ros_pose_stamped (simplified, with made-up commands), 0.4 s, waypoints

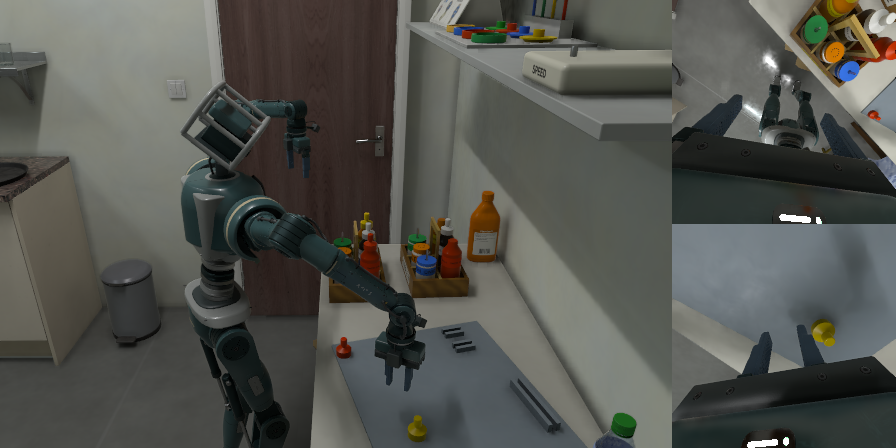R 213 -664 104, 0 0 -100, 54 -84 0, 36. L 334 114 407, 0 0 -100, 0 -100 0, 110. Base. Camera -416 -1477 982, 45 80 -41, 87 -50 -1
right_pose: {position: {x: 0.2128, y: -0.6643, z: 0.1038}, orientation: {x: 0.960, y: 0.280, z: -0.002, w: 0.001}}
right_gripper: {position: 0.0360}
left_pose: {position: {x: 0.3338, y: 0.1142, z: 0.4067}, orientation: {x: 1.000, y: 0.000, z: 0.000, w: 0.001}}
left_gripper: {position: 0.1100}
base: {forward: 0.0000, left: 0.0000, turn_left: 0.000}

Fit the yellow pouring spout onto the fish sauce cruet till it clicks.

right_pose: {position: {x: 0.2130, y: -0.7428, z: 0.0910}, orientation: {x: 0.960, y: 0.280, z: -0.002, w: 0.005}}
left_pose: {position: {x: 0.3338, y: 0.1140, z: 0.4067}, orientation: {x: 1.000, y: 0.000, z: 0.000, w: 0.000}}
base: {forward: 0.0000, left: 0.0001, turn_left: 0.000}
